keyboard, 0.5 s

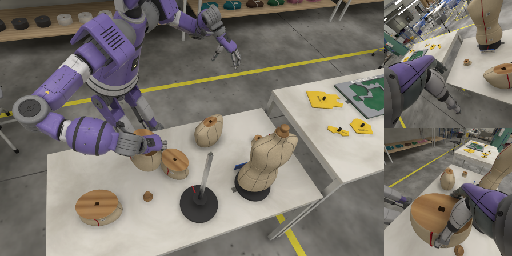R -118 846 574, -23 92 30, 90 8 43, 96, tips 14 -21 119, 21 103 125, 4 103 126, -12 100 121. L 211 726 1002, 0 100 0, -90 0 43, 96, tips 15 12 123, 21 -106 124, 4 -106 125, -13 -107 122. Base. Camera 1788, 6 78 63, 100 -7 0

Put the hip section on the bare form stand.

R> d47 r90 s6 k1 e20 l1 x1 thumb 1 0 0 ring 0 2 0
